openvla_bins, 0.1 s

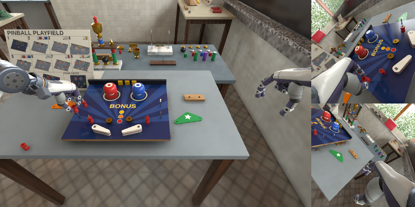R 352 -5 465, 0 72 70, -32 -66 68, 67, tips 15 5 125, 24 88 126, 6 88 125, -10 40 66, -21 39 60. L -310 12 584, 0 71 70, -51 61 -61, 4, tips 16 -32 124, 16 -58 125, 7 -45 63, -10 -43 56, -22 -41 51. Base. Head -13 44. Camera 1327, 0 -72 -70

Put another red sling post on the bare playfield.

128 128 128 128 128 128 180 128 128 128 128 128 128 128 128 128 128 128 128 128 128 128 128 130 131 128 128 128 0 128 128 128 128 128 128 128 128 128 128 128 128 128 128 128 128 128 128 128 128
